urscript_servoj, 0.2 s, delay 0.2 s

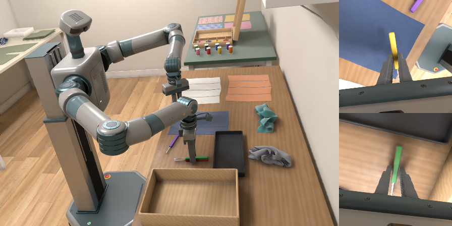R joints 90 54 -95 105 88 -84 52, 589 -324 20, 0 0 -100, 0 -100 0, 23. L joints 99 18 -100 111 96 -80 31, 507 3 69, 0 0 -100, -88 -48 0, 13. Torso joints 605. Base. Camera 711 -1421 895, -15 85 -50, 99 10 -13
servoj([1.5629, 0.9345, -1.6657, 1.8357, 1.5326, -1.4726, 0.9060]) # right
rq_move(209) # right
servoj([1.7356, 0.3086, -1.7429, 1.9422, 1.6700, -1.3956, 0.5398]) # left
rq_move(229) # left
set_torso([0.605])
set_base([0.000, 0.000, 0.0000])

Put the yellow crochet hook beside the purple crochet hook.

servoj([1.5502, 0.9330, -1.6689, 1.8353, 1.5213, -1.4619, 0.9085]) # right
rq_move(237) # left
set_base([0.000, 0.000, -0.0004])
